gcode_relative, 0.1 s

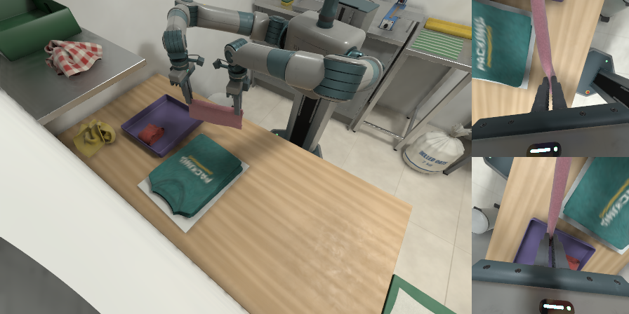R 615 -242 205, 0 0 -100, 87 50 0, 7. L 500 -41 205, 0 0 -100, -87 -50 0, 7. Base. Camera 949 469 839, -37 -43 -82, -75 66 -1

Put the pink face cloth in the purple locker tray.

T1 G91 G1 X0.0 Y0.0 Z0.0 A0.0 B0.0 C0.0 S3.5
T2 G91 G1 X0.0 Y0.0 Z0.0 A0.0 B0.0 C0.0 S4.5
M100 (base) 0.8 -8.5 -3.1
